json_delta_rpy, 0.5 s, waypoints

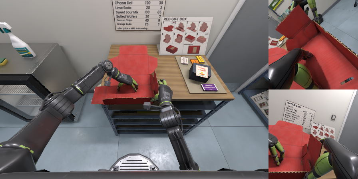R 478 -127 943, 65 21 -73, 74 -36 56, 96, tips 15 -14 122, 24 105 124, 6 106 125, -10 40 66, -22 39 60. L 544 43 864, 2 -3 -100, 0 100 -3, 96, tips 15 13 122, 21 -104 125, 4 -107 125, -13 -107 121, -28 -104 102. Base. Head 0 52. Camera 94 -1 1437, 62 0 -78, -1 -100 0

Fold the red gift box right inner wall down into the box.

{"right": {"position": {"x": 12.7, "y": 8.5, "z": -5.9}, "rotation": {"roll": -4.5, "pitch": 8.4, "yaw": 6.6}, "grip": 0.94, "thumb": {"thumb_x": 1.4, "thumb_y": 3.7, "thumb_z": 0.9}, "index": {"index_x": 0.0, "index_y": -1.9, "index_z": 0.0}, "middle": {"middle_x": 0.3, "middle_y": -0.1, "middle_z": 0.3}, "ring": {"ring_x": -0.1, "ring_y": 0.0, "ring_z": 0.0}, "little": {"little_x": 0.3, "little_y": -0.2, "little_z": -0.5}}, "left": {"position": {"x": -4.1, "y": 2.1, "z": -17.1}, "rotation": {"roll": 0.9, "pitch": 0.9, "yaw": -0.6}, "grip": 0.92, "thumb": {"thumb_x": -2.0, "thumb_y": -5.2, "thumb_z": 0.6}, "index": {"index_x": 0.0, "index_y": -1.1, "index_z": -0.2}, "middle": {"middle_x": 1.7, "middle_y": 4.0, "middle_z": 1.8}, "ring": {"ring_x": 0.1, "ring_y": 0.6, "ring_z": 0.0}, "little": {"little_x": 0.2, "little_y": 0.3, "little_z": -0.4}}, "base": {"forward": 0.0, "left": 0.1, "turn_left": 0.0}}
